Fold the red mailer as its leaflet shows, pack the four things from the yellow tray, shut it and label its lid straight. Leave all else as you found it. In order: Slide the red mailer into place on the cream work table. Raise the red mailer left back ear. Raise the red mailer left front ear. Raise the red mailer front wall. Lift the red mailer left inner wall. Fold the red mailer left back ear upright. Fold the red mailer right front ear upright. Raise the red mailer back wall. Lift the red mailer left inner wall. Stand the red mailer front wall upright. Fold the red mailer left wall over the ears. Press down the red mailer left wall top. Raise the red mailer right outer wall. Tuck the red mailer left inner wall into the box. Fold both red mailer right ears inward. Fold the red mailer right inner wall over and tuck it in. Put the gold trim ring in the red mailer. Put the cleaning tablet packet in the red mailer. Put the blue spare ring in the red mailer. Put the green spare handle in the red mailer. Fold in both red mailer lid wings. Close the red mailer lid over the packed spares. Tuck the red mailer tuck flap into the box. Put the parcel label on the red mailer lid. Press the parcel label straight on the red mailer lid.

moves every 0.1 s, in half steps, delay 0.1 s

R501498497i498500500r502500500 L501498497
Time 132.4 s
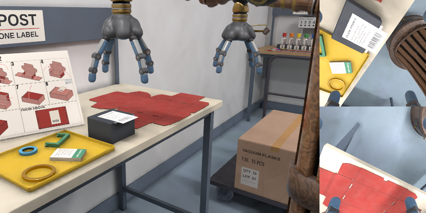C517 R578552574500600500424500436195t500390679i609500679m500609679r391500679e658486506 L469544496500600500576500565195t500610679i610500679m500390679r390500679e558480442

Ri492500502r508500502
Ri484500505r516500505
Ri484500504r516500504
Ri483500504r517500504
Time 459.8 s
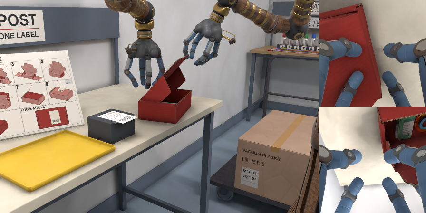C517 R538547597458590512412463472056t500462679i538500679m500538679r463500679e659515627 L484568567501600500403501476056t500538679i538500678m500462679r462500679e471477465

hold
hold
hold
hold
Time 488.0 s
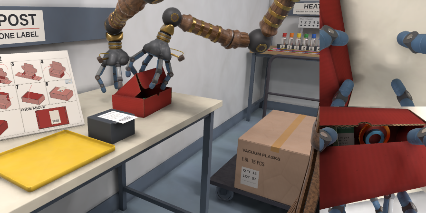C517 R484568582462592489414460468148t500415679i583500679m500582679r418500679e611528608 L451582603504600497403503476111t500565679i565500679m500434679r436500679e494477517

hold
R501496502492502507500t500502501
R501490506482504512500 Lm501500500
R503486510480508513500t500502501
R501488511485514510500t500502500 L504496495
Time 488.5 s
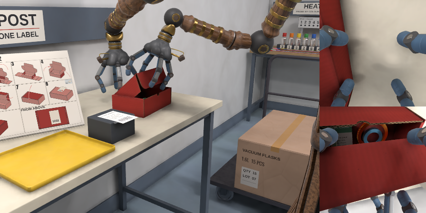C517 R484567583458589484415455472147t500416679i583500679m500583679r418500679e615530606 L451582603504600497403503476109t500565679i565500679m500436679r436500679e494477517

R499494510492518507500t500502500
R498498508497518504500 Lm501498500
R498500505t500502500
R498500501500504500500 Lm502497500
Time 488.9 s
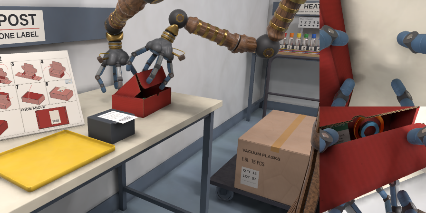C517 R484566585451586483415449487146t500417679i583500679m500583679r418500679e619534601 L451582603504600497403503475108t500565679i565500679m499437679r436500679e494477517

hold
Ri498501500
Ri497501500 Lm503496500
R507496496506508506500
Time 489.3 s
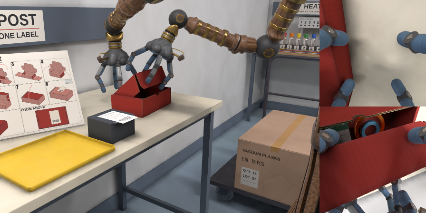C517 R483566586451586484415449489145t500418679i584499679m500583679r418500679e619534601 L451582603504600497403503475108t500565679i565500679m499437679r436500679e494477517

R515492494512520514500t500501499
R519490492516524516500i496501501 Lm503496500
R519492492517520514500t500499500e532528437
R515494494516518512500i494501501e527524440
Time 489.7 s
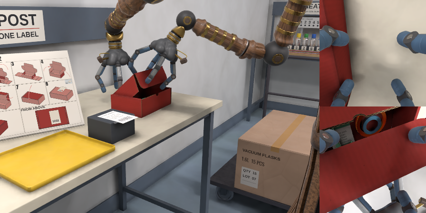C517 R486564585442581497419442495144t500419678i585499679m500583679r418500679e625540590 L451582603504600497403503475110t500565679i564501679m500435679r436500679e494477517

R514496497515520510500e523522433
R508502498512512500500i493501500e500506484 Li502499501
R500508500504502486500e470482553
R493512504499496478500i493501500e447466586 Lm502499500
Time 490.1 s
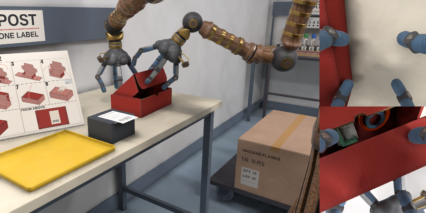C517 R488563585439579509421439497145t500418679i585500679m500583679r418500679e629544579 L451582603504600497403503475111t500565679i563500679m500434679r436500679e494477517

R490512503497494474500i493501501 Li503499500
R491512500497492474500 Li503499500
R492510498501492477500i492500501
R494510497503494480500
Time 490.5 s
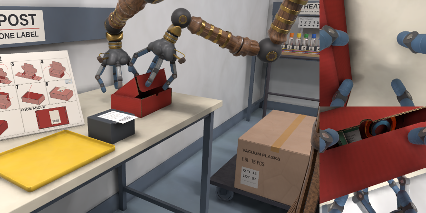C517 R487567585455589503411455494145t500418679i584500679m500583679r418500679e619537594 L451582603504600497403503476111t500565679i564500679m501434679r436500679e494477517

R494512497503494480500 Lm500500499
R492514498504492477500e442458543 Lm500500499
R491518496508490473500e428448548 Li503499500m499500500
R491518496511490474500e426450536 Lm500500501
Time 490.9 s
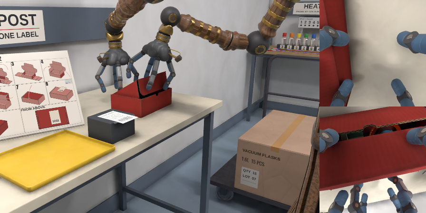C517 R486570584469595503406470488145t500418679i582499679m500583679r418500679e608530603 L451582603504600497403503476110t500565679i564500679m501435678r436500679e494477517

R493514495511492478500 Lm500500501
R494510497509492484500i494502500
R495508496507492487500 Li504499500m500501500
R496506497506496490500
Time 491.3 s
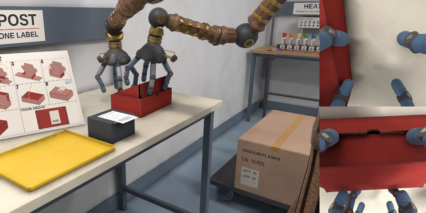C517 R485573583483598507403485479145t500418679i582499679m500583679r418500679e596522607 L451582603504600497403503476110t500565679i564500679m500435679r436500679e494477517

hold
hold
R500498500501500502500i496502500
hold
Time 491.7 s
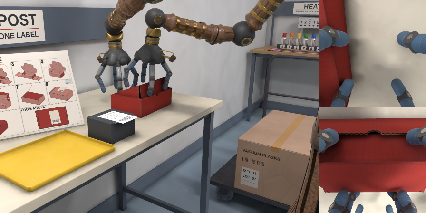C517 R484574583486599508403489478145t500417679i581499679m500583679r418500679e592521608 L451582603504600497403503476110t500565679i564500679m500435679r436500679e494477517

Li505498500
R503498496503500501500i496503501
R511498487505500504500 Lm499500500
R519496481507498508500i497503501
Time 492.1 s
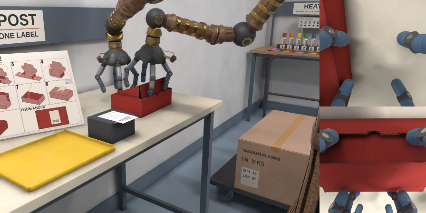C517 R485574583485598509403488477145t500417679i581500679m500583679r418500679e593521608 L451582603504600497403503476110t500565679i564500679m500435679r436500679e494477517

R523494480507500508500 Li505499500
R524488482504500503500i501501500
R525482484499500494500i503498500 Lm501500500
R525474484493500488500i504498500 Li500500501
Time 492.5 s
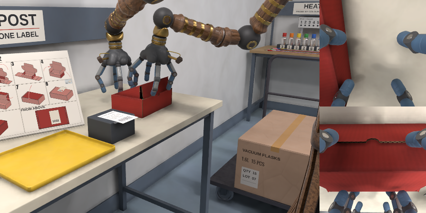C517 R489572579482598512404485476145t500417679i579502679m500583679r418500679e598525606 L451582603504600497403503476110t500565679i568499679m499435679r436500679e494477516

R528468480489500483500
R531480481489500481500i502499499 Li498500500
R531508481491500484500 Li497501500
R526530481493500488500e500504496
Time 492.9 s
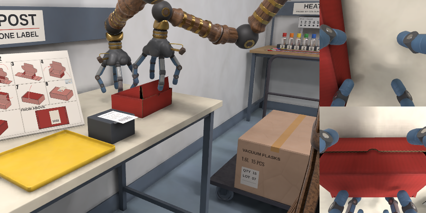C517 R496568575493600505403495477145t500418679i582500679m500583679r418500679e596523606 L451582603504600497403503476110t500565679i567499679m500435679r436500679e494477516

R518536488495500491500e503504496 Li498501500
R512538493496500493500e501504493
R508536493497500495500e501504493
R506528494
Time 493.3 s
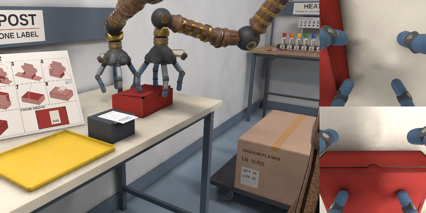C517 R499576573499600501403499478147t500418679i583500679m500584679r417500679e597525604 L451582603504600497403503476110t500565679i565500679m500435679r436500679e494477516

R505514497499500498500m501498500
Rr501500500
Rm501497501
Rm501496501
hold
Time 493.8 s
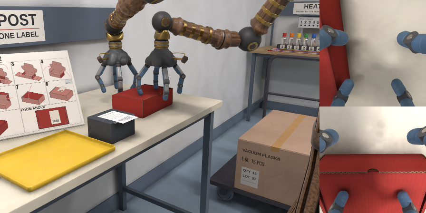C517 R500578573499600501403499478147t500418679i583500679m499585678r417501679e598526604 L451582603504600497403503476110t500565679i565500679m500435679r436500679e494477516

Rr502499500
Rm501496501
Rm502495501 Le517510514
Rr502499500
Le518516513
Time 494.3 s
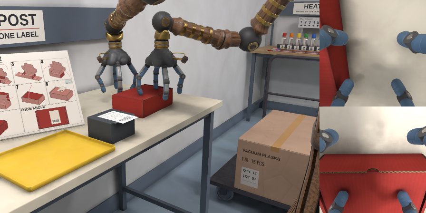C517 R500578573498600501403498478147t500418679i583500679m500584679r417500678e599526603 L451582603504600497403503476110t500565679i565500679m500435679r436500679e494478517

Rm502495501 Le520518512
Rm502494501r502499501 Le521518514
hold
Le518510516
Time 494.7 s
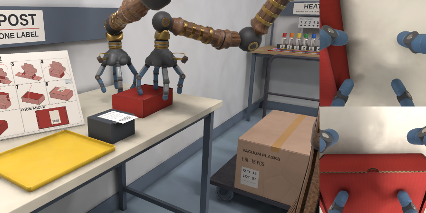C517 R500578573498600501403498478146t500418679i583500679m500584679r417500678e599526603 L451582603504600497403503476110t500565679i565500679m500435679r436500679e497482516

Le520512516
Le520510516
R504506498 Le518506517
Rm501494500 Le518506517
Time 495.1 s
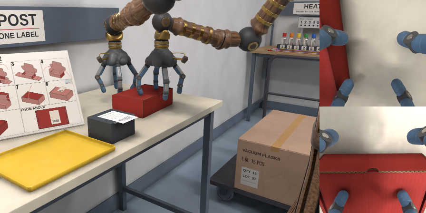C517 R500578573498600501403498478146t500418679i583500679m500583679r417500679e599526603 L451582603504600497403503476110t500565679i565500679m500435679r436500679e499486516

hold
Rr503498500 Le517502518
Le520504521
hold
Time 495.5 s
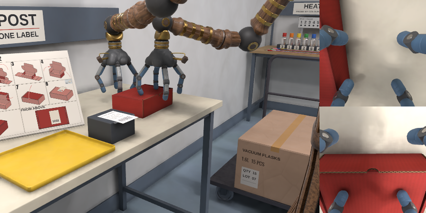C517 R500578573498600501403498477144t500418679i583500679m500582679r417500679e599526603 L451582603504600497403503476110t500565679i565500679m500435679r436500679e501489517

Rm501496501r503499501 Le517498518
Le520500521
hold
Le515494519
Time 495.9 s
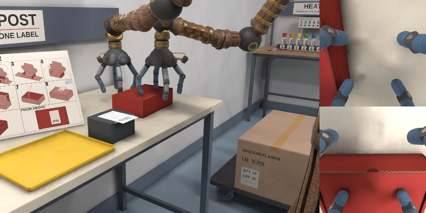C517 R500578573498600501403498477145t500418679i583500679m500582679r417500679e599526603 L451582603504600497403503476110t500565679i565500679m500435679r436500679e505491519

Rm501496501
Le516494521
hold
Rm501497501r503499500 Le513492520
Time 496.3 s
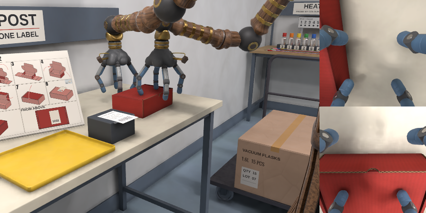C517 R500578573498600501403498477145t500418679i583500679m500582679r417500679e599526603 L451582603504600497403503476110t500565679i565500679m500435679r436500679e508493520

Le514490522
Ri499500500 Lt500499500r501500500
R504482503500496496500t500506500i493500500m500493500r506500500 L499472494t500494500i494500500m500506500r506500500e510500506
R503444510500492496500t500511500i488500500m500489500r511500500 L490432485502502504500t500488500i488500500m500512500r512500500
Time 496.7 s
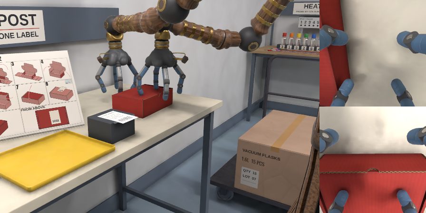C517 R500578573498600501403498477144t500418679i582500679m500582679r418500679e599526603 L451582603504600497403503476109t500564679i565500679m500435679r436500679e511494522

R501430518499488498500t500511500i487500500m499489499r512500500e476466536 L490426473505502504500t500488500i488500500m500512500r512500500
R502454520499484498500t500507500i488500500m499489500r512500500e484462543 L498450458506502506500t500488500i488500500m500512500r513500500
R503478523499482498500t500504500i488500500m500488500r512500500e491462546 L505474447505502509500t500488500i487500500m500512500r513500500
R503486526500480500500t500508500i488500500m500488500r512500500e496462548 L506480444506502511500t500488500i487500500m500512500r513500500
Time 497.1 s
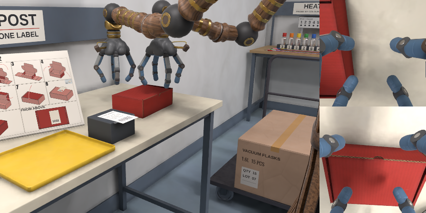C517 R500567577499600501406499467119t500429679i568500679m500568679r432500679e596521610 L449569597500600501403500477080t500549679i551500679m500449679r450500679e514504515

R503488530500478500500t500511500i488500500m500488500r512500500e499458553 L506484435507502512500t500488500i487500500m500512500r513500500
R503488535498474501500t500512500i488500500m500488500r512500500e502460549 L508486423510500515500t500489500i487500500m500512500r511500500
R506488540498472501500t500512500i488500500m500488500r512500500e508468539 L513490411511500517500t500495500i494500500m500506500r506500500
R506486545498468501500t500512500i488500500m500488500r512500500 L516490400511502519500t500496500i495500500m500506500r504500500
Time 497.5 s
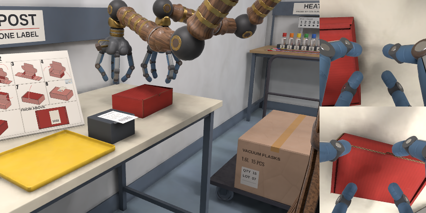C517 R500565584498600500413499450092t500442679i553500679m500553679r446500679e597513621 L450566582489599508403491477051t500534679i536500679m500463679r465500679e521521501

R505486547498464501500t500512500i488500500m500488500r512500500 L521490393511502519500t500497499i495500498m500504498r505500498
R504486550499464503500t500512500i495500500m500494500r505500500 L528494392512502518500t500493497i490500496m500509496r510500496
R504486550501464502500t500505500i495500500m500495500r505500500 L534496395512502518500t500501500i499500500m500501500r501500500
R506486549501464502500t500502500i499500500m500499500r501500500 L541500396512502518500t500502501r497500501
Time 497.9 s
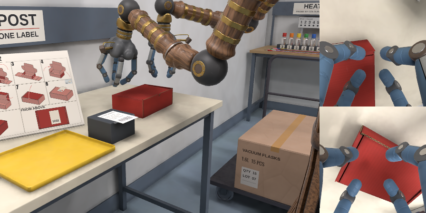C517 R502562595497600499430497429065t500457679i542500679m500542679r457500679e601508628 L454564560475595518405479477039t500529677i528500677m500470677r472500677e536537480

R506486549498464501500t500506498i490500497m500489497r511500497 L545502398510500518500
R504486550498464501500t500503500i499500500m500499500r502500500 L548502399510500518500
R504486550499464503500t500506498i492500497m500492497r508500497 L549502401511502517500
R504486550501464502500t500499501i503500501m500504501r496500501 L548504399511502517500
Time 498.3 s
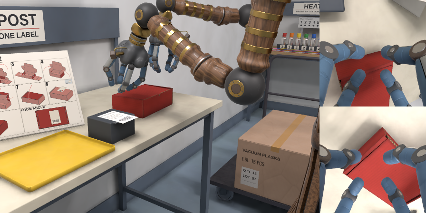C517 R502559606497600497452496412055t500461678i537500678m500536678r463500678e604502635 L463564538462589526408468475044t500532679i532500679m500468679r468500679e558546461

R504484550501464502500i503500501 L548504399512500518500
R504484550499464503500e508466527 L548504399512500518500
R506486549498464501500r498500501 L548502399510502518500
R504486550499464503500 L549502401510502518500e623470420
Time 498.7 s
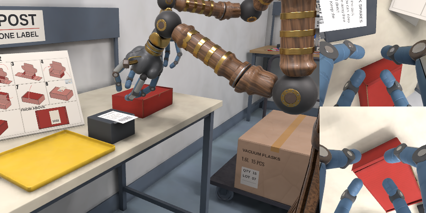C517 R503556618496600496478495403059t500461679i539500678m500539679r460500678e608495640 L472564517451580534413459473045t500532679i532500679m500468679r468500679e586547444

R504488545501468502500 L549504401512500518500e622458415
R503492526501482502500 L548504399512500518500e622448422
R500496504500494500500 L545504398512500518500e617438430
L546504400512502518500e609428429
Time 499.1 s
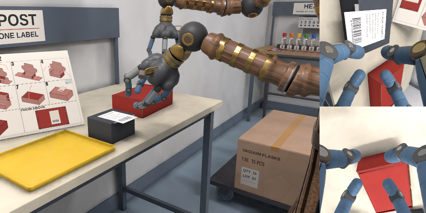C517 R504554625496600494497494400059t500461679i539500678m500539679r460500679e610490644 L482564495442570541419450470045t500532679i532500679m500468679r468500679e613539426

L542504409511502517500e591428432
L524504444507500510500e551456459
L508502482e514488488
hold
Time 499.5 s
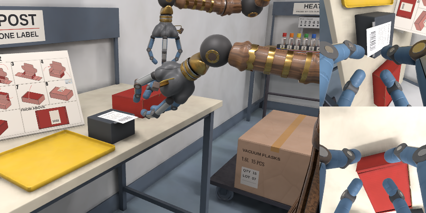C517 R504554625497600495497494400059t500461679i539500678m500539679r460500679e609490644 L489565480436562546424444467045t500532679i532500679m500468679r468500679e632525413

hold
L502500499
hold
R504496495
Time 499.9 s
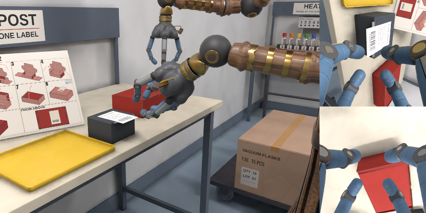C517 R504555625497600495497494400059t500461679i539500678m500539679r460500679e609490644 L488565481436562545424445467045t500532679i532500679m500468679r468500679e632525413

R504496495 L502502499
R503498496
hold
hold
hold
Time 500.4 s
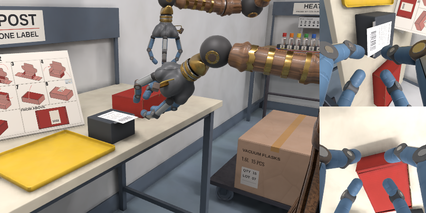C517 R504554625497600495497494400059t500461679i539500678m500539679r460500679e609490644 L489565481436562545423445467045t500532679i532500679m500468679r468500679e632525413

L486538508509500513500
L469576519519500526500
L462580523517500527500e456508456
R501498497 L458562523513500520500e435516456
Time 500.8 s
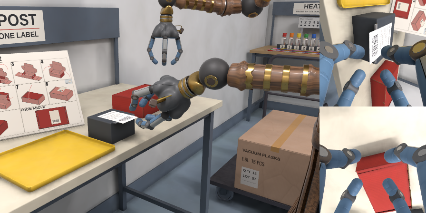C517 R504554625497600495497494400059t500461679i539500678m500539679r460500679e609490644 L484575484429550550430439463045t500532679i532500679m500468679r468500679e630525410

L456536528509500513500e435524476
L457512530e446528502
L474502519e470520512
L491498505e489508508
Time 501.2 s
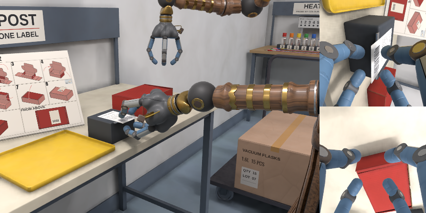C517 R504554625497600495497495400059t500461679i539500678m500539679r460500679e609490644 L474581490426542553435436459045t500532679i532500679m500468679r468500679e617529404

hold
hold
Lt500498500i497500500m500502500r502500500
Lt500495500i495500500m500505500r505500500
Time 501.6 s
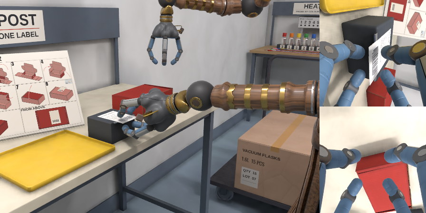C517 R504554625497600495497495400059t500461679i539500678m500539679r460500679e610490644 L474581490426542552435436459045t500532679i532500679m500468679r468500679e616530405

Lt500495500i495500500
Lt500495500i494500500m500505500r505500500
Lt500495500i494500500m500505500r505500500
Lt500495500i494500500m500505500r505500500
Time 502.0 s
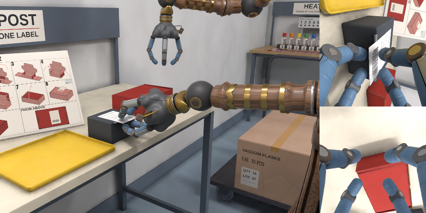C517 R504554625497600495497494400059t500461679i539500678m500539679r460500679e609490644 L474581491426542552435436459033t500526679i526500679m500473679r473500679e616530405

Lt500495500i494500500m500505500r505500500
Lt500495500i494500500m500505500r505500500
Lt500495500i494500500m500505500r505500500
Lt500495500i494500499m500505500r506500500
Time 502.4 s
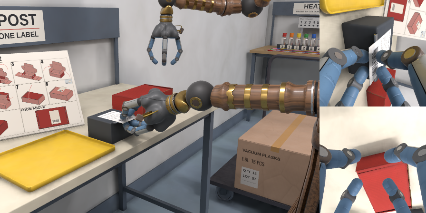C517 R504554625497600495497494400059t500461679i539500678m500539679r460500679e610490644 L474581491426542552435436459021t500520679i519500680m500479679r478500679e616530405

Lt500495500i493500499m500506500r506500500
Lt500495500i494500500m500506500r506500500
Lt500494500i495500500m500506500r506500500
Lt500500499i499500499m500506499r501500499
